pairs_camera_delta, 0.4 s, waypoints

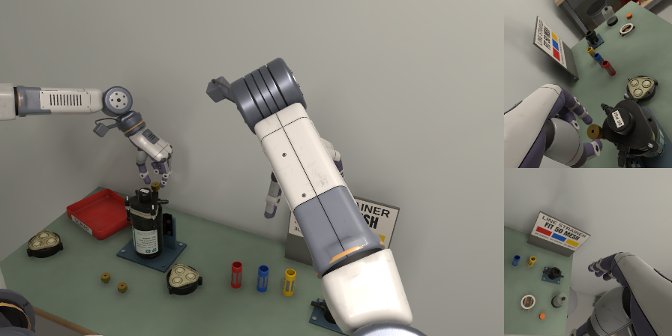R 66 41 716, -6 85 52, 67 -35 66, 96, tips 15 -12 123, 21 106 124, 4 106 125, -13 107 122, -28 104 102. L -250 34 1196, -7 85 52, -96 -21 21, 13, tips 15 -27 124, 15 -67 125, 7 -44 74, -9 -40 65, -22 -39 59. Camera 875, 6 -85 -52

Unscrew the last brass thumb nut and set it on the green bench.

R: position x=+1 y=+0 z=+0 | L: position x=+0 y=+5 z=+2 rotation rx=-3.4 ry=+46.2 rz=+27.7 thumb thumb_x=+0 thumb_y=+0 thumb_z=+0 index index_x=+0 index_y=+0 index_z=+0 middle middle_x=+0 middle_y=+0 middle_z=+0 ring ring_x=+0 ring_y=+0 ring_z=+0 little little_x=+0 little_y=-1 little_z=+0
